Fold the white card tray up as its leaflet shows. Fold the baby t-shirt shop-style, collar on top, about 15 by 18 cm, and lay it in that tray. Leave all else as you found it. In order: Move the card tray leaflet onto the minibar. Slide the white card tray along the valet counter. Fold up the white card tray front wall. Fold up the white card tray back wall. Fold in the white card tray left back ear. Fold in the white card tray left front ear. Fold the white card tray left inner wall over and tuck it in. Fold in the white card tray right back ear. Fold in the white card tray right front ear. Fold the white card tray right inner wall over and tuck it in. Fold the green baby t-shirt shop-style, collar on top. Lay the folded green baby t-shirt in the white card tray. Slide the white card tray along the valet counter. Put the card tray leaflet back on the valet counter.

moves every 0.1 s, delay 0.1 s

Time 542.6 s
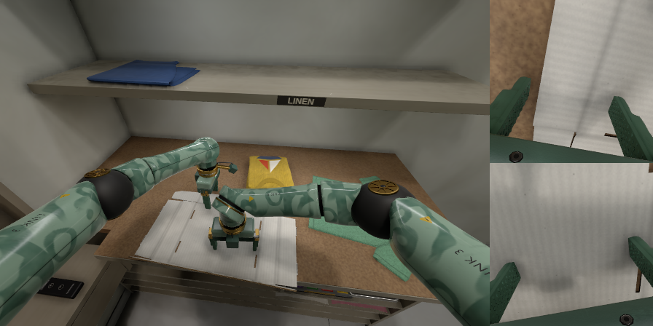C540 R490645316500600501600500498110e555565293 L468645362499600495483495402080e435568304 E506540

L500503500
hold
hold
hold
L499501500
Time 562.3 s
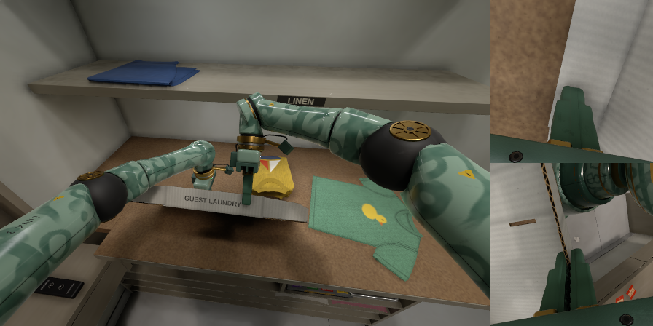C540 R499594318492581442489442420002e551540296 L465646363500600500487500401000e431569304 E506540

R499501499 L500496499
R499503497502500500500 L500493499
R499506495504500499500 L500491499
R499508492506500499500 L499491499
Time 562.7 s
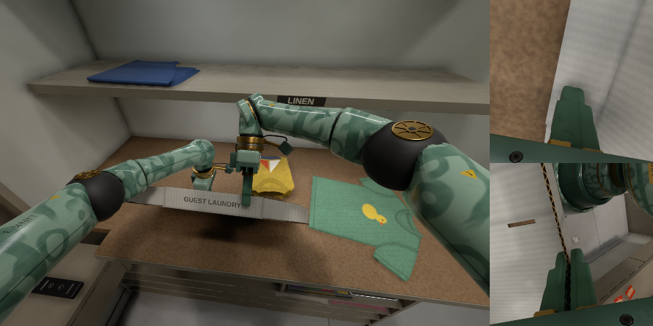C540 R499595317493582443489442419002e554540296 L465644363500600500486500401000e430568304 E506540

R499509487508500499500 L500491499
R498511484509500499500 L500490499499500500515
R498514481510500498500 L501490498497499500500
R497516479512500498500 L501491497495499501536
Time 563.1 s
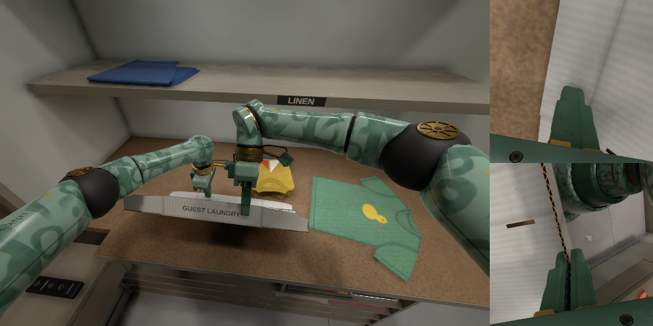C540 R498600312494588454488453412002e562541297 L465640363500600499487499401015e429566304 E506540

R497518478513500499500 L502493496493499501500
R497521477514499499500 L502493496492498501509
R498523477515499498500 L501495497494498501500
R497525479515499498500e504512499 L501496497496499500500
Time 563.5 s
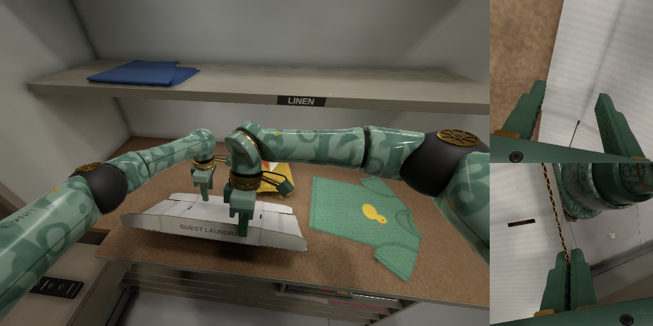C540 R497608302496596473487473405002e568544296 L465637361499599489489489401051e435565305 E506540

R498526480515499498500
R498528481515499498500
R498527483515499498500
R499527486514499498500
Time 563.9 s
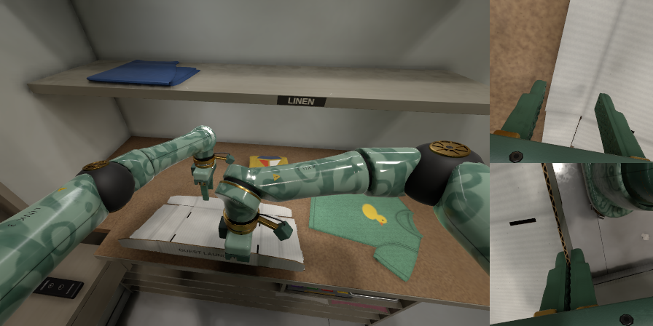C540 R496620294499600496488496401002e567549296 L466637361499599486490486401051e436564305 E506540

R499526488513500498500
R500525490513500498500
R500522491512499498500
R500519493510499498500
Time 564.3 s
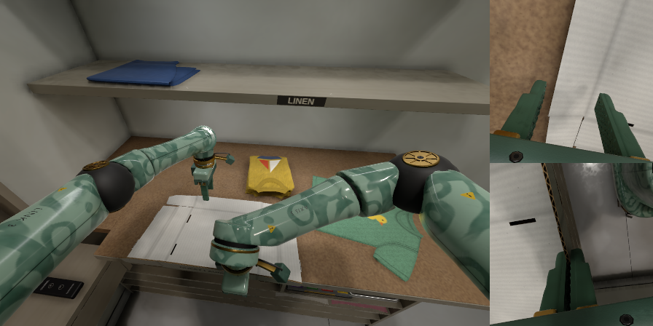C540 R496631290502599517488517402002e561553296 L466637361499599486490486401051e436564305 E506540

R500516495508499499500
R500513497506499499500
R500509498504500499500
R500505498
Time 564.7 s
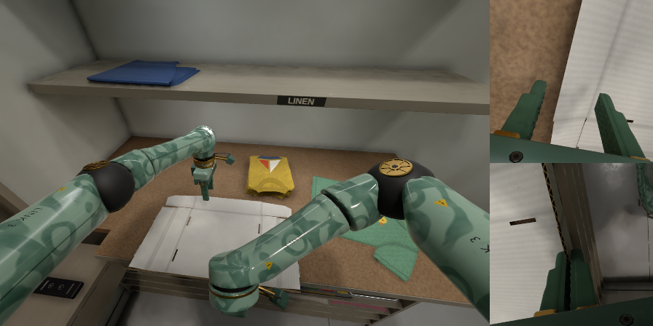C540 R496638288503596528490528405002e557556295 L466637361499599486490486401051e436564305 E506540

R500502499501500500500
hold
hold
hold
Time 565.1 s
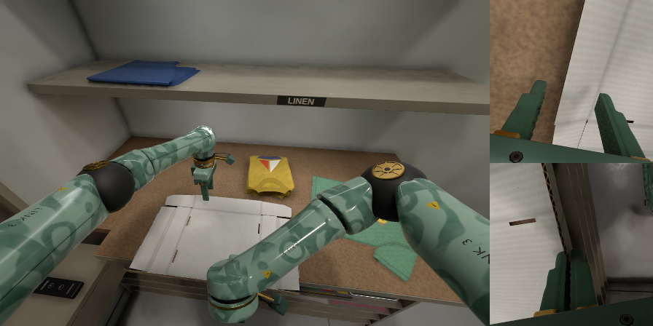C540 R496638288503595530489530405002e556556295 L466637361499599486490486401051e436564305 E506540

R500500500499500500518
hold
hold
hold
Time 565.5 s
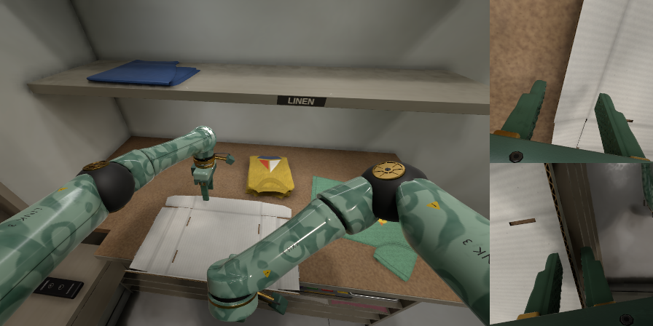C540 R496639288503596529489529405020e556556295 L466637361499599486490486401051e436564305 E506540

R501500499500500500525
hold
hold
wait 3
R500496499 L500500499500500500503
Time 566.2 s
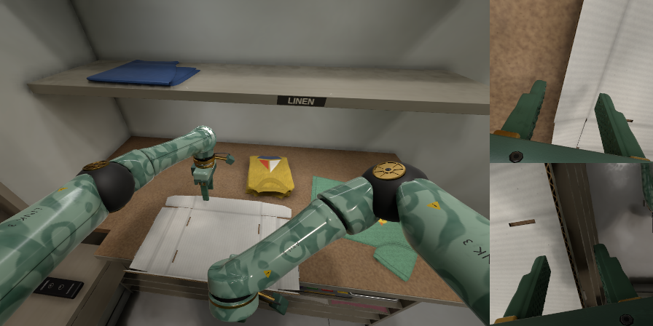C540 R496639288503596529489529405045e556556295 L466637361499599486490486401051e436564305 E506540

R500492498500500500503 L499501498500500500513
R499486497 L499502496
R499481497500499500504 L499502494500500500507
R499480499499496499500 L499502493
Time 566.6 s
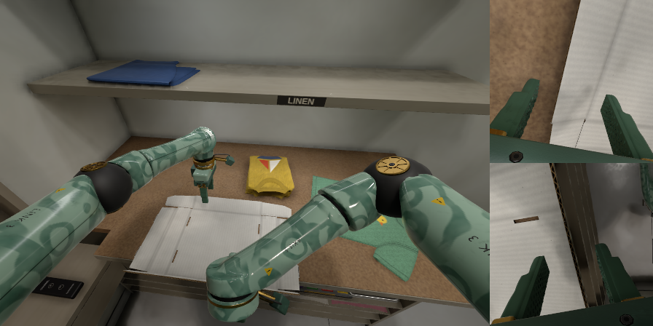C540 R496633287503596529490529405052e557552296 L465638359499599486490486401070e434565305 E506540

R500482501498494499504 L499503494e493498501
R499488505496491499500 L500503496e497498500
R499493508495489499504 L500502497500500500503e498501500
R499496509495487499500 L500503497
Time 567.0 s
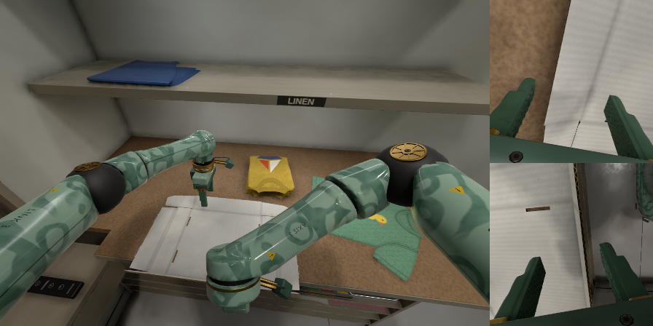C540 R495628289501597524503524403060e559548296 L465639358499599486490486401073e432565305 E506540

R500498510495487499504 L500502498
R500498510495487498500 L500502498
R499498510495486498503 L500502498
R499498510495486499500 L500502498
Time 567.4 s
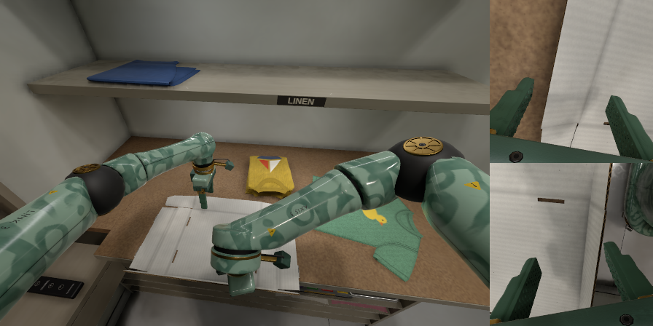C540 R495627293499599517523517404067e562545296 L465641357499599486490486401073e431566304 E506540

R500498510495487499504 L499502498500500500504
R500498510495487499500 L499503498
R499497510495486499504 L500503498
R499497510495486498500 L500502498
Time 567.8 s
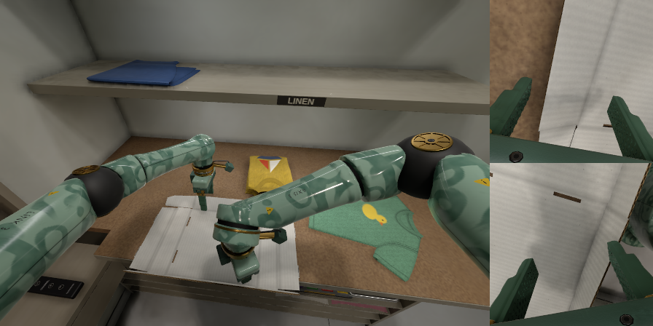C540 R495626298498600509542509410075e563544296 L465642356499599486490486401077e431566304 E506540

R500498510495487498504 L500502498
R500499510495487499500 L499502498
R500500511496486499504 L500502498500500500503
R499502511498486499500 L500501498
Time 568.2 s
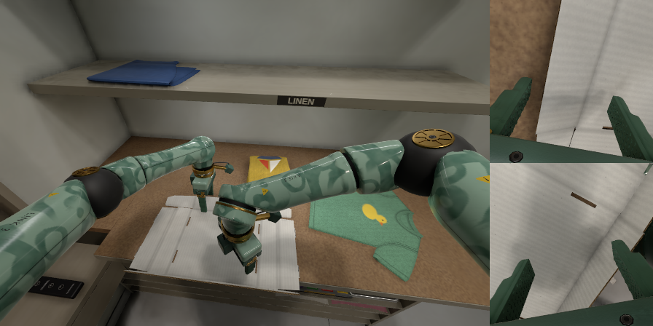C540 R495626303500600502560502420083e562543297 L465643356499599486490486401081e430567304 E506540

R499504511498486499505 L500501499
R499506512499486500500 L500501499
R499508512500485500504
R498509512500485500500 L500500499
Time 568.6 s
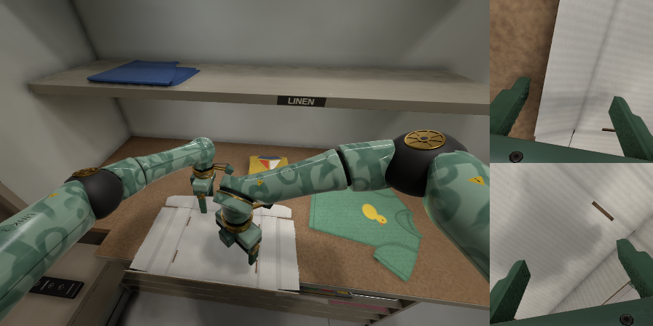C540 R494629308500600500576500435092e560544297 L465644355499599486490486401080e430567304 E506540

R498509512500485500504
R498509512500486500500
R498509512501486500504 L500500499
R498508512501485500500
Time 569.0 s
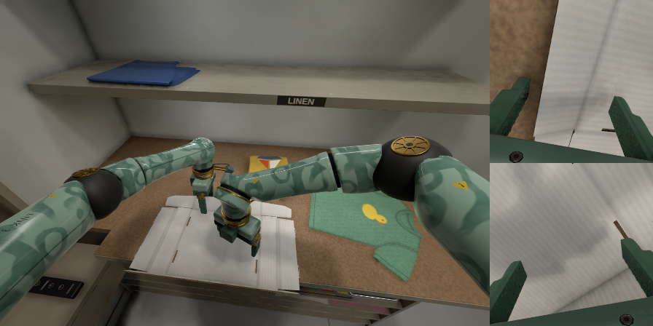C540 R493633313500600500588500453100e557546296 L465644355499599486490486401080e430568304 E506540

R499508512500485500504 L500501499
R499508511500486500500
R498509511500486500505
R498510512500486500500 L500500499
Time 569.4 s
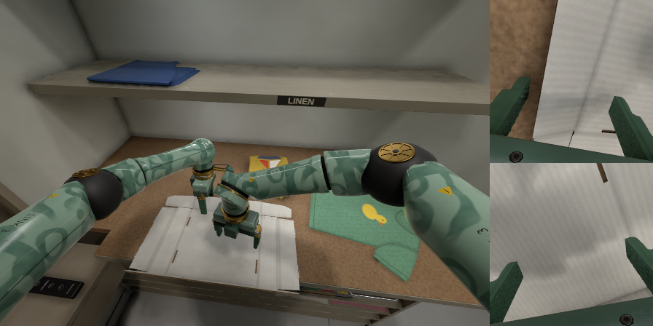C540 R492637318500600500596500473109e554549296 L465644355499599486490486401080e430568304 E506540

R498511512500488500500
R499513510500490500500 L500501499
R500512508501493500500
R500511504501496500500 L500500499
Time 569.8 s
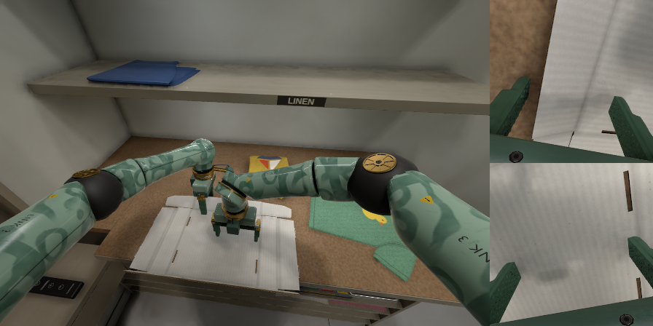C540 R492642323500600500599500488109e550553295 L465645355499599486490486401080e430568303 E506540

R500508502
R500506501
R500504500 L500500499
R500503500
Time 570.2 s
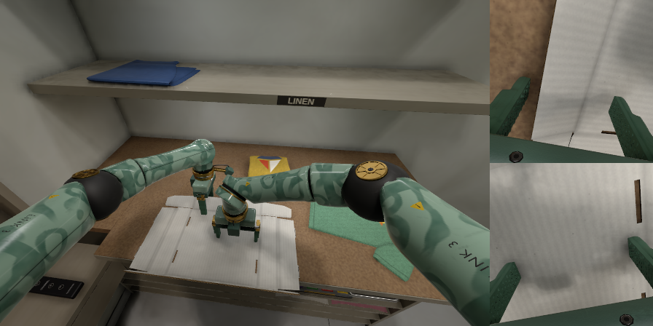C540 R492645324500600500599500489109e549555295 L465645355499599486490486401080e430568303 E506540

R500502500
hold
hold
R500503500 L500500497
R500504500 L499501495
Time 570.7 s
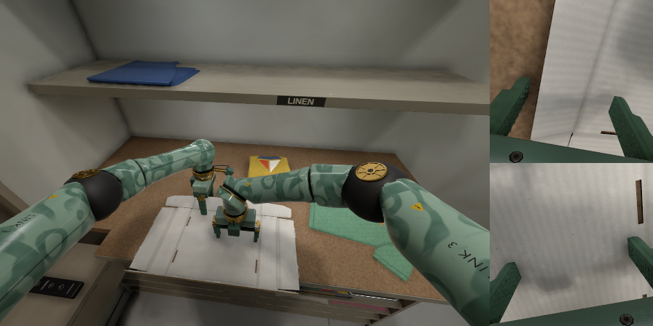C540 R492645324500600500599500489109e549556295 L465645355499599486490486401080e429568303 E506540

L499501494
L499500494
L499499496
L499498497500500501495
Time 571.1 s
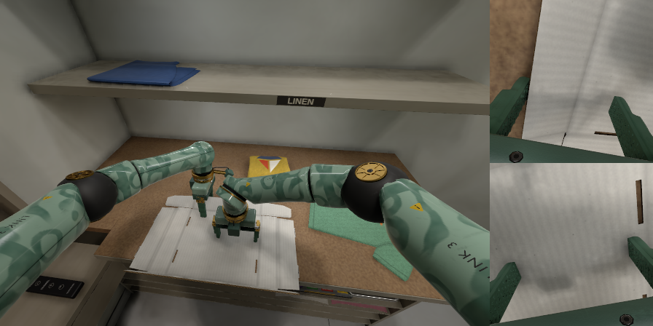C540 R492645324500600500599500489109e549556295 L465645352499599487490487401081e426568303 E506540

R501504500 L500497498
L500496499499500500495
L500494499
L500493498500500500495
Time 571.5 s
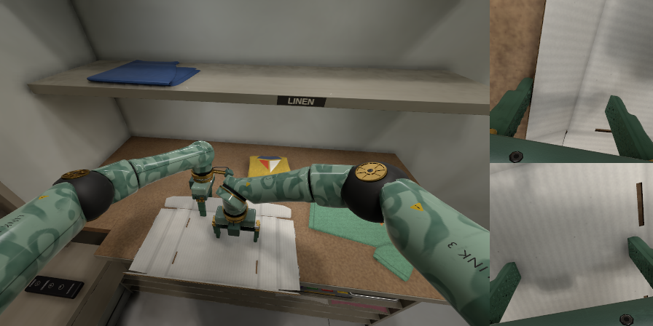C540 R492645324500600500599500489109e549556295 L465644352498599486490486401073e425568303 E506540

L500492498
L500492497500500500495
L500492496
L500493494500500500495
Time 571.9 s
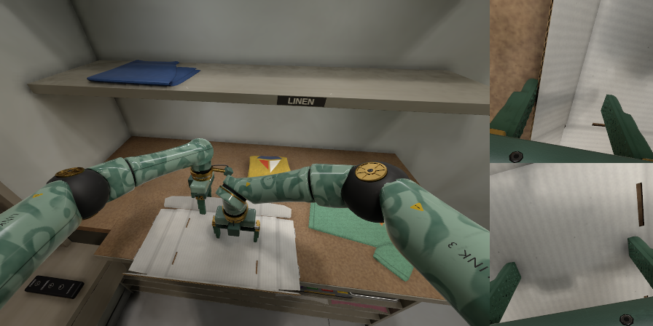C540 R492645324500600500599500490109e549556295 L464641351498599487490487401064e423566303 E506540

L500493495
L500493495499500500495
L500494495
L500495495500501499495
